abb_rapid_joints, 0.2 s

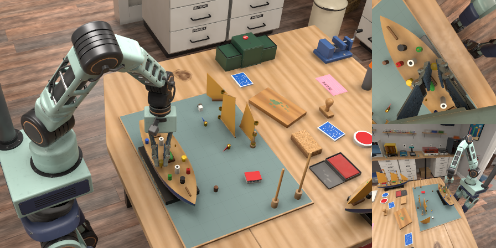R joints -117 -30 -114 137 -52 49 156, 333 -72 132, -7 -16 -98, -92 40 0, 15. Torso joints 443. Base. Camera -90 -999 1254, 35 64 -69, 89 -46 3
MoveAbsJ [-117.1,-30.3,-114.0,136.5,-52.3,48.8,156.3], vmax, fine, tool0;
g_MoveTo 15.1;
Set_torso [443.0];
Set_base [0.0,0.0,0.0];

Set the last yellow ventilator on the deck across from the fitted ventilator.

MoveAbsJ [-117.4,-30.5,-114.3,136.6,-52.7,48.5,156.7], vmax, fine, tool0;
g_MoveTo 0.0;
